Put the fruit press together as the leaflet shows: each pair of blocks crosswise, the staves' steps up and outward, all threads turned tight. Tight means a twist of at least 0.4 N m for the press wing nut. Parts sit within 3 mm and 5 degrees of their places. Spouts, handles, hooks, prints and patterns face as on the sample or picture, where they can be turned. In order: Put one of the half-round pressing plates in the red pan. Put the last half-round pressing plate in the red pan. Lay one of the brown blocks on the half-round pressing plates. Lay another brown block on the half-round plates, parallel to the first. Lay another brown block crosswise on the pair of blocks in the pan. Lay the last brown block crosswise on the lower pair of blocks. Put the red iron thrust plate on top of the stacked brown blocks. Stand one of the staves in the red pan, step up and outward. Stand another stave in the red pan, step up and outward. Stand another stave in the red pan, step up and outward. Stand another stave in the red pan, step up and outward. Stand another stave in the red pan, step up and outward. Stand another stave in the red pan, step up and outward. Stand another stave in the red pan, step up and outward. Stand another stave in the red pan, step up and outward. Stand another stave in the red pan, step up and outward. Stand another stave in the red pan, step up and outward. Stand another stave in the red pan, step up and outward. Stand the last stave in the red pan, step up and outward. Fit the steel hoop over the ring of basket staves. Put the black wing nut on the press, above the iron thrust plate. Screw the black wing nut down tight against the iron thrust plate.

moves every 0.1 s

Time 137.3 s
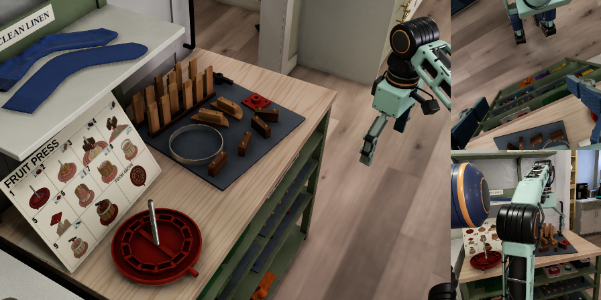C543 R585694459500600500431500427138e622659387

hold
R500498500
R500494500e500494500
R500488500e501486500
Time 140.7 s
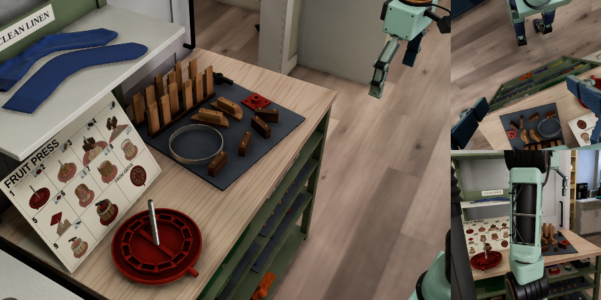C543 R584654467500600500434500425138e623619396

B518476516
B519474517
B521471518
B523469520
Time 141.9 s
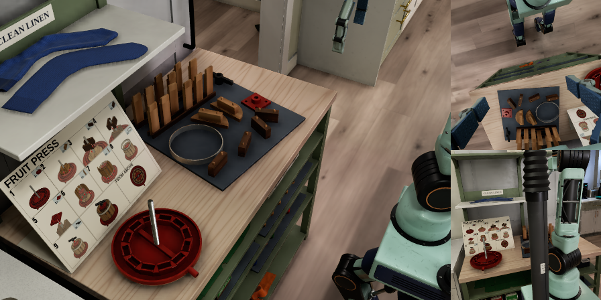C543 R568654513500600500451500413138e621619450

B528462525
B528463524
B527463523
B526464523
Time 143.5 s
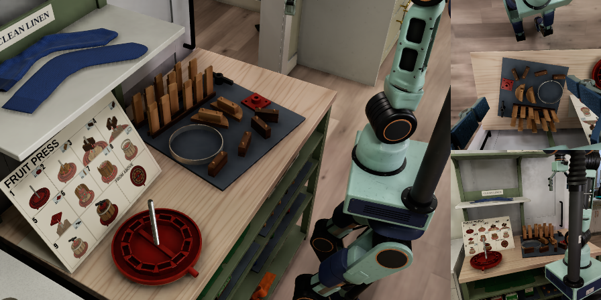C543 R542654558500600500470500405138e607619508

B503496503
hold
hold
hold
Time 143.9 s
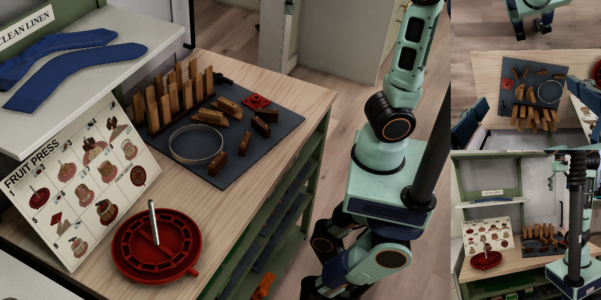C543 R542654558500600500471500404138e607619509

hold
hold
R490508506499500498500
R478517512497500496500
R468526516496500495500
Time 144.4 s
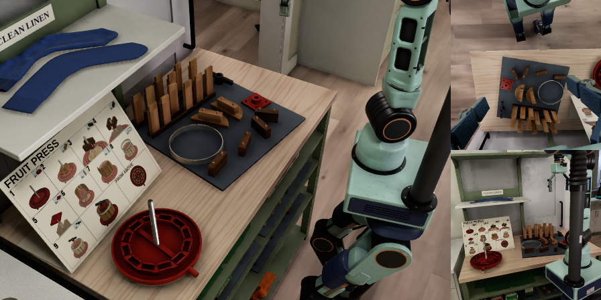C543 R538658560503600498470498404138e598619509

R466531517497500495500
R467534518497500495500
R467536517497501495500
R468539515498501495500
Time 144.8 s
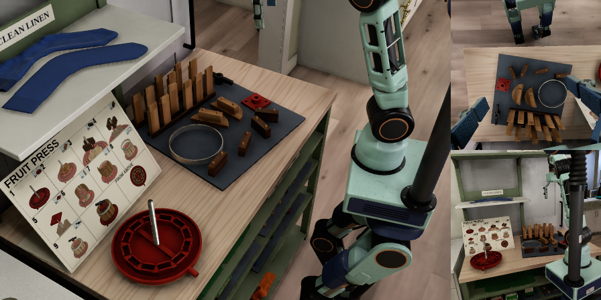C543 R523672568511599492470496405138e574624512

R470539513499500496500
R471540511499500497500
R472541511499501498500
R474543510499501498500
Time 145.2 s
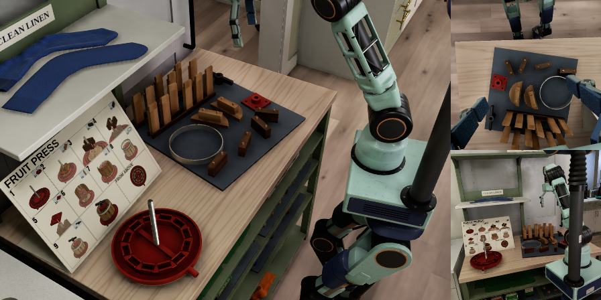C543 R510690574517598489469495405138e557632517

R475543509499500498500
R475544508499500498500
R476544508500501499460e473523508
R477545507500501499460
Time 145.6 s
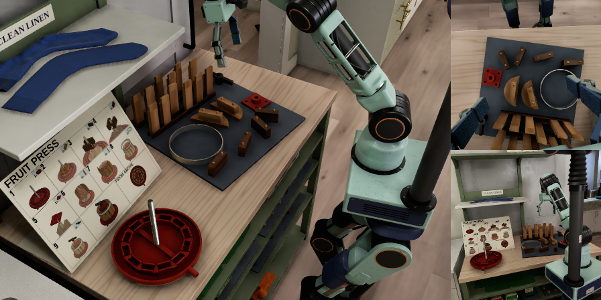C543 R500709578521597487468495405138e545642522

R477545506501500500460
R478545506501500500460
R478546505501501501460
R478546506502501501460
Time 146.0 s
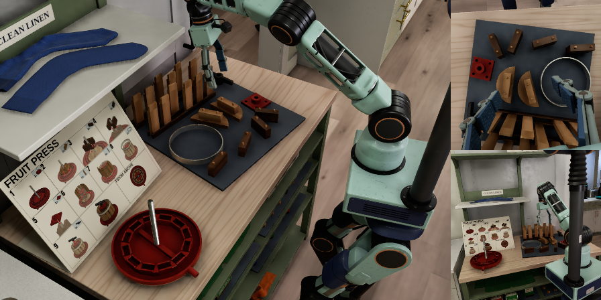C543 R490730581522597488467496406091e535653526

R479545506502500501460
R478546506502500502460
R478544506503501503500
R481537505e487525502
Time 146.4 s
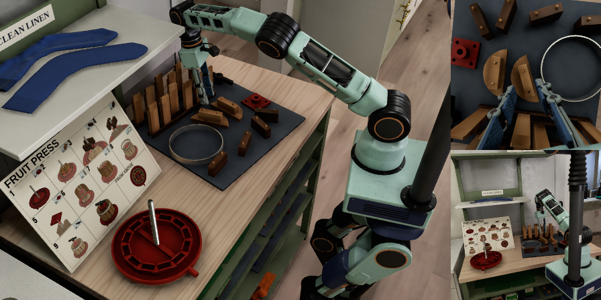C543 R480750584520597491467498406036e528666530

R486527504502500502500e490519501
R492516503
hold
hold
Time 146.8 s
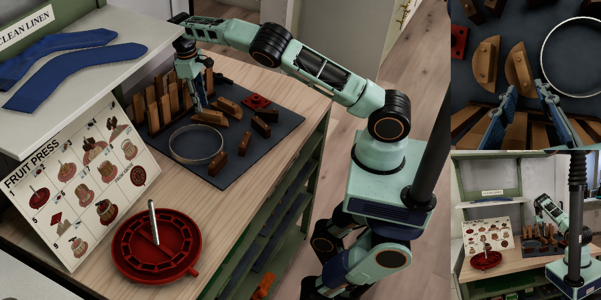C543 R476758585519598493467499406036e525672531

hold
hold
hold
R501508499501500500500
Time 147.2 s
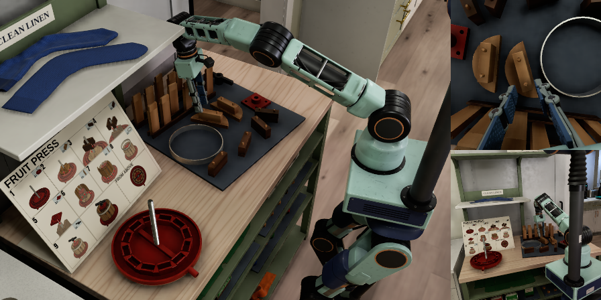C543 R476758585519598493467500406036e525671531

R501517498
R502520497501499500500
R503517498
R502510499
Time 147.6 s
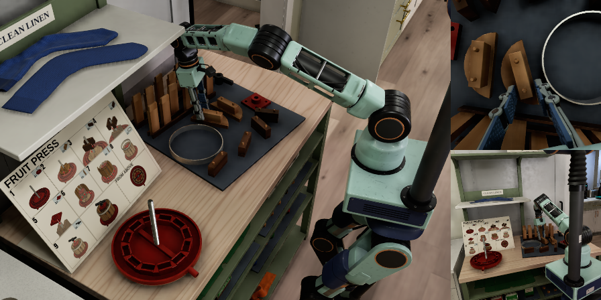C543 R477765584519598494467501405036e524672529

hold
hold
R500500500500500500464
hold
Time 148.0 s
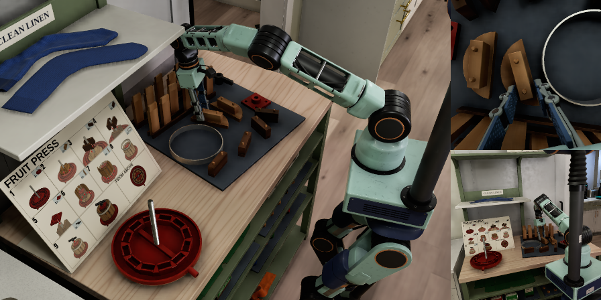C543 R477766584519598494467501405032e524672529

hold
hold
hold
hold
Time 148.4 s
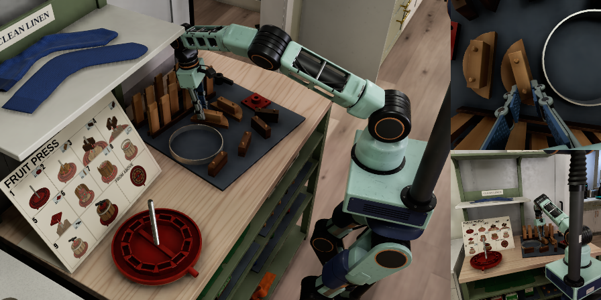C543 R477766584519598494467501405021e524672529

R501498499
R503492496500498501500
R504484492499495504500
R507477484498491508500
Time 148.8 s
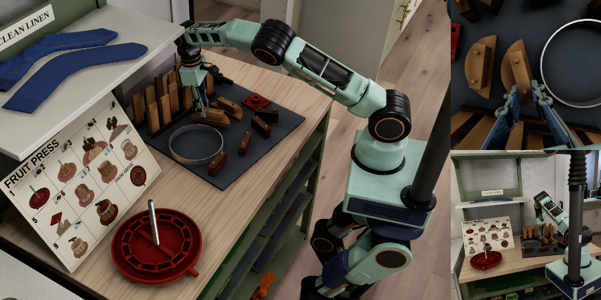C543 R479761582514599494473498404021e526667527

R509474476498488510500
R508474471499486510500
R506475468499484510500
R502477467499484509500
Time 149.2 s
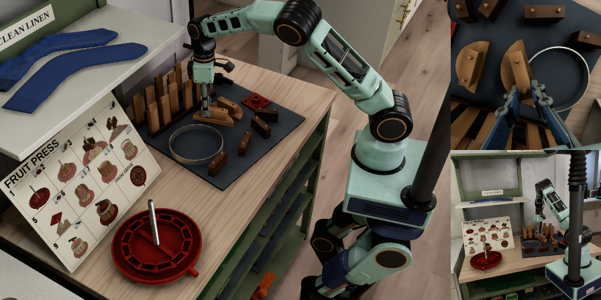C543 R482751569499600495495494400021e538647518

R499477466500484509500
R495479463501483508500e525477481
R493481462501483507500e522481482
R489483460501483506500
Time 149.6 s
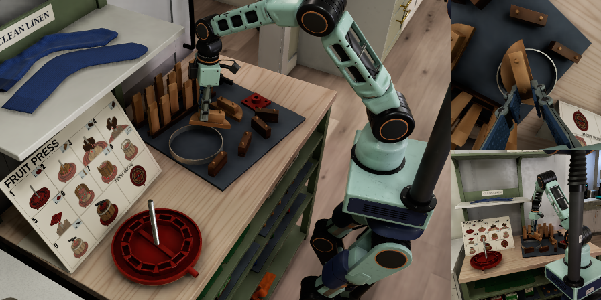C543 R479742552488599495522497402021e550636510

R487483459502483506500
R484485458503483506500
R483485456504482505500
R481487456504482504500
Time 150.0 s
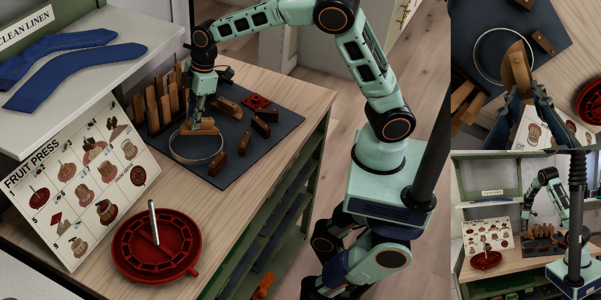C543 R471735534482598496547505412021e557631504

R479488456504482504500
R477489455504482504500
R478491455504482503500e497503484
R477492455505482503500
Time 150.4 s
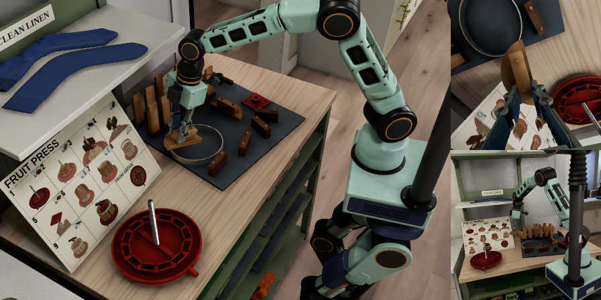C543 R461731514478598497569514429021e557631497

R477494455505482502500
R478495455505482501500
R478496456505482501500
R479497456505482501500
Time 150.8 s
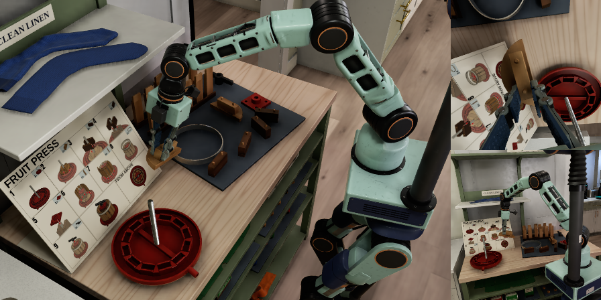C543 R451729494477597499586520452021e551636491

R479499457505482500500
R480501458505482500500
R482503459505482500500
R484504461506483500500
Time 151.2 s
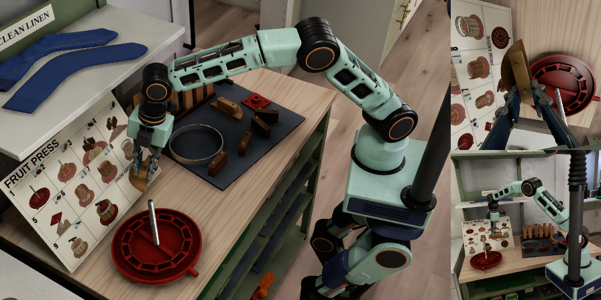C543 R442729476479598502595521479021e543644484

R485505461505482499500
R487507463505482499500e484525481
R489508466505482499500e485526481
R492510467505482499500e486525484
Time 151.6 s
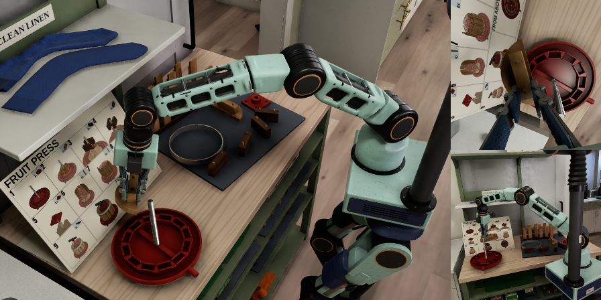C543 R436732459480598504598519508021e536655477

R494512470505482498500e487525486
R498513472505483498500e490522487
R501514474505482498500
R505516478505482498500
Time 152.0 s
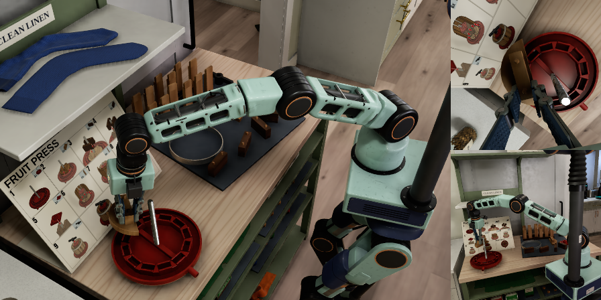C543 R435739447483598507592514536021e531665471

R508518481505483498500
R512519484505482498500
R517521488505482498500
R521521492505482498500
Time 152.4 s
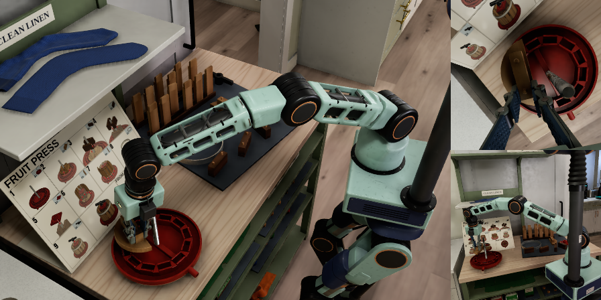C543 R441748441483598511579507560021e532666466

R523521497505483498500
R522519500504486498500
R519515503503489498500
R511508502
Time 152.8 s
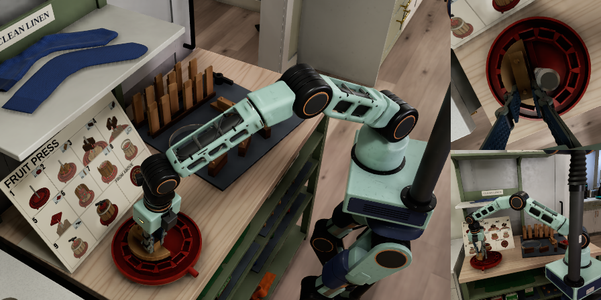C543 R450756441484598513566501575021e537660465

R504502501500498499500
hold
hold
hold
R499502501501500500500
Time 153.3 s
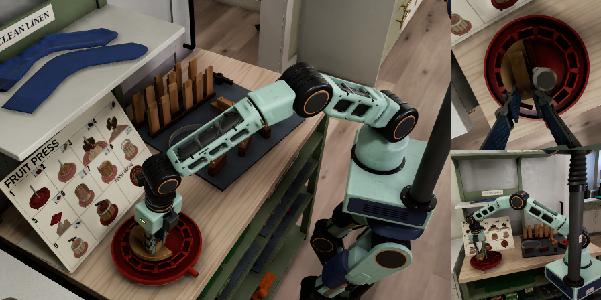C543 R450756441485598513565501576021e537659466

R499504501
R500505501
R500504500
R500504500
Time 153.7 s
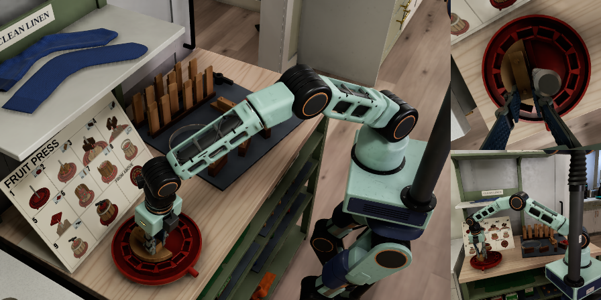C543 R450758442485598513565500576021e537661465

R500505500
R500505500
R500505500
R500505500
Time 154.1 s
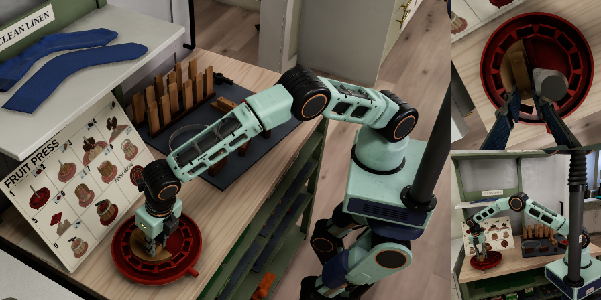C543 R450760441485598513565500576021e536661465

R500505500
R500505500
R501505500
R501505500
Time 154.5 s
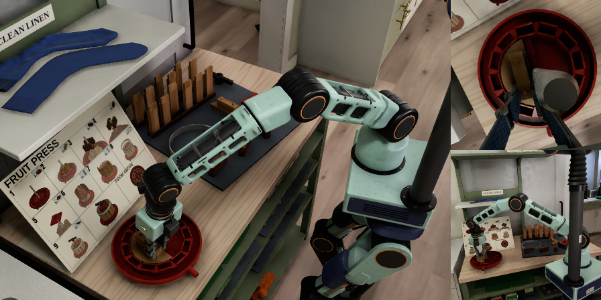C543 R450763442485598513565500576021e536662465

R500504500
hold
hold
hold
R500500500500500500500
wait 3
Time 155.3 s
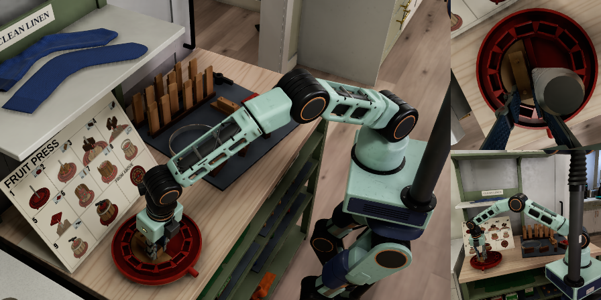C543 R450763442484598514565500576021e536663464

R500500500500500500510
R500500500500500500508
hold
hold
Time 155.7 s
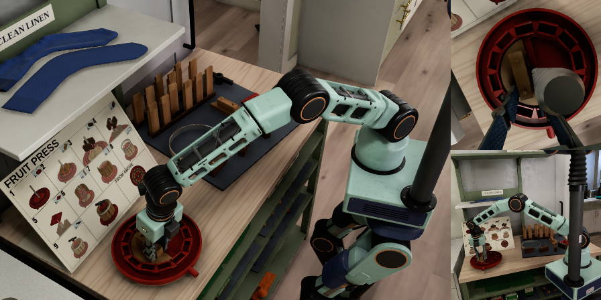C543 R450763442484598514565500576029e536663464

R500496499
R502487498
R504480498499500500500
R506480500499501500500
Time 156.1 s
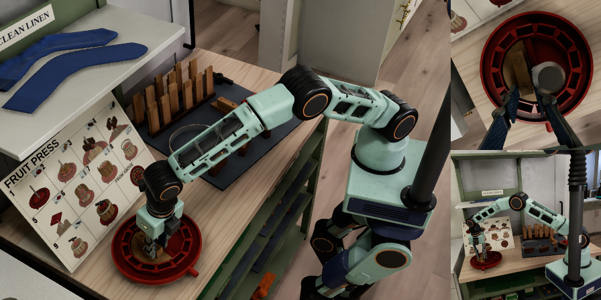C543 R451759441484598513565500576029e537660465

R509483506499503500500
R518486517497506500500
R525487529495510500500
R528489538494513500500
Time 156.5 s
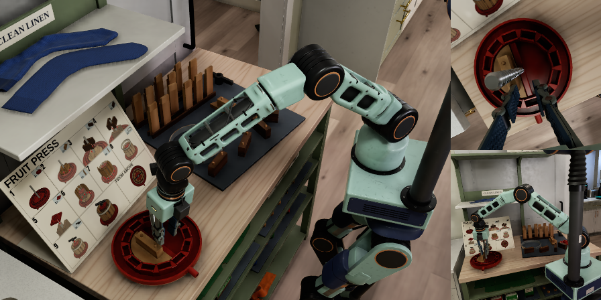C543 R457753446485598511570503571029e544649471

R527493543494514500500
R524496545494514500500
R521497547494514500500e519478524
R518499549494514500500e516482523
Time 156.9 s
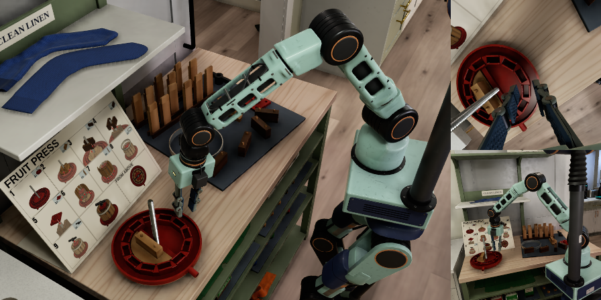C543 R469750465485599504584511554029e554636483

R516500549494513500500e513486524
R515501551494514499500
R513501550494514499500
R512502549495513499500
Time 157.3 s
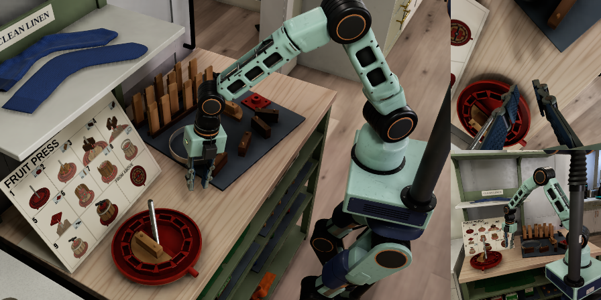C543 R477750490484599497594516531029e559630494

R511503550495513499540
R511503551494514499540
R510503550494513499540
R510504550494513499540
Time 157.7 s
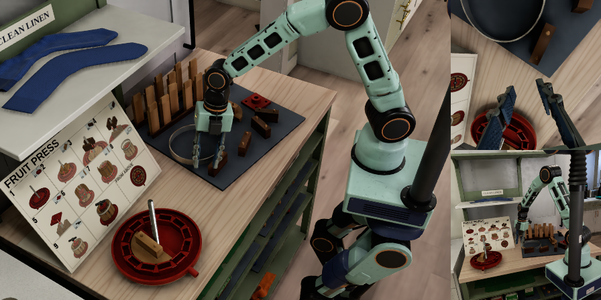C543 R482751509484598491598517512043e561629504

R510504551494514499540
R510504552495514499532e497502518
R509503551495513499500e496504518
R509503551494513499500e495506522
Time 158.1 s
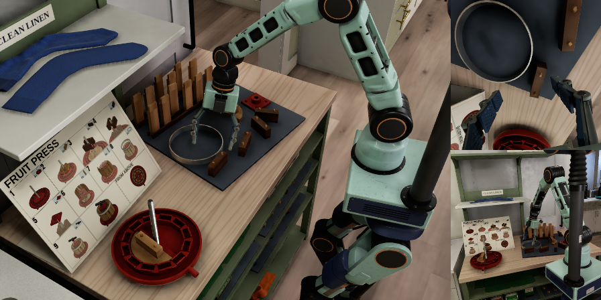C543 R487753534483597485598516488095e560630513

R510504552494514499500e494507524
R510504552494514499500e493508524
R509503550494513499500
R510504551494513499500
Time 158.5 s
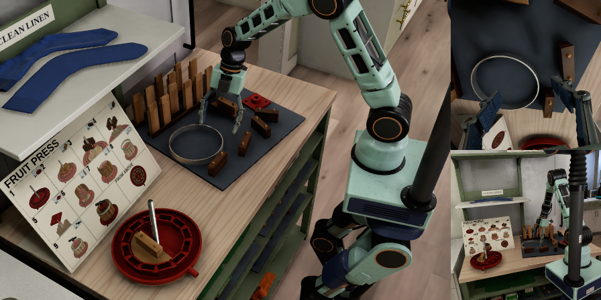C543 R492754557480596480593512466095e557634524

R510504551494513499500
R510504551494513499500
R509504551494513499500
R510504551494513499500
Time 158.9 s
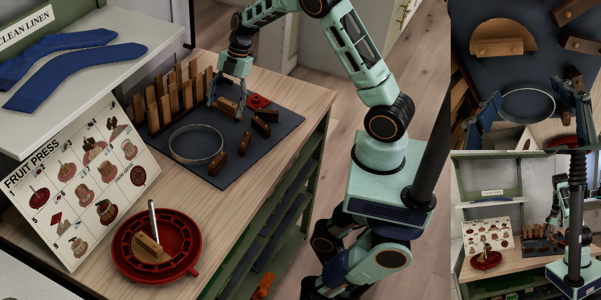C543 R497756579477594475585506448095e555641538

R510503548495512499500e494521528
R508503539496510499500
R505502528497507499500
R502501514
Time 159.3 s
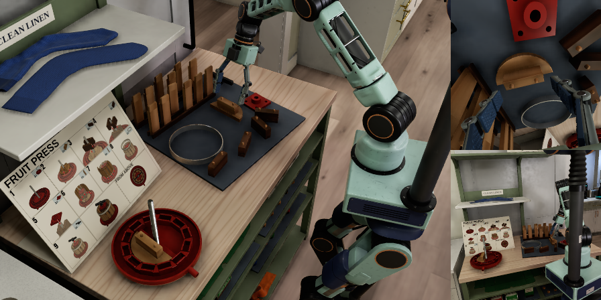C543 R501757597475592471576500435095e553649549

R500500503500501500500
hold
R500500499
R499503499
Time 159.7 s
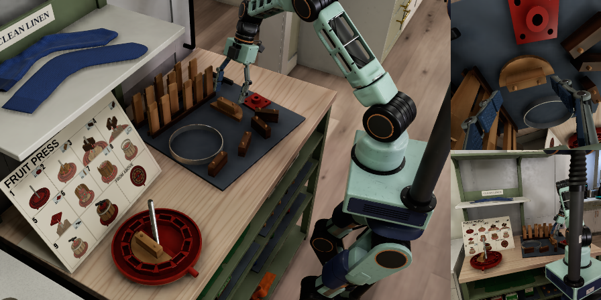C543 R501757597475592471576500434095e553649550

R498511495501501500500
R497517492
R495519493
R496516495
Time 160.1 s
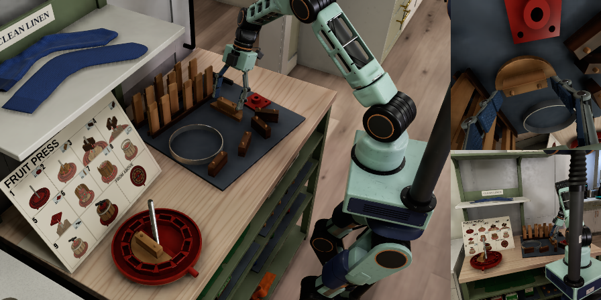C543 R499763595474593472575501434095e552651550

R498509497
hold
hold
R500499500500500500460
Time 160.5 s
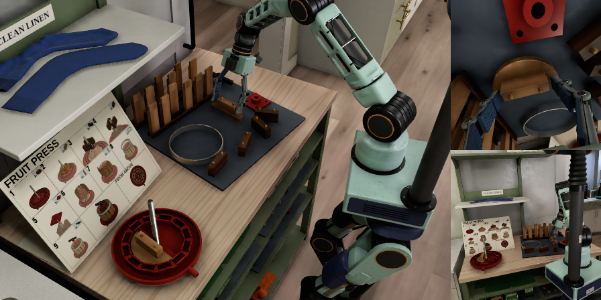C543 R499766594474593472575501434095e551651550

R500500500500500500460
R500500500500500500460
R500500500500500500460
R500500500500500500490
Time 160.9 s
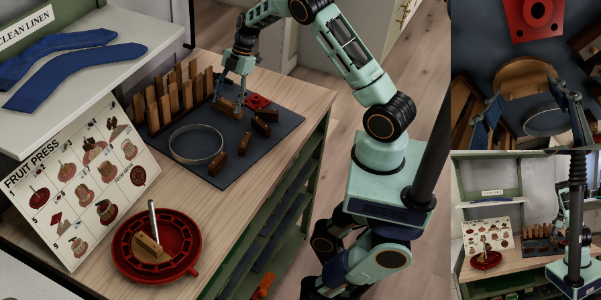C543 R499766594474593472575501434080e551651550

R500500500500500500490
R500497499500500500490
R499490496
R497485487500500499500
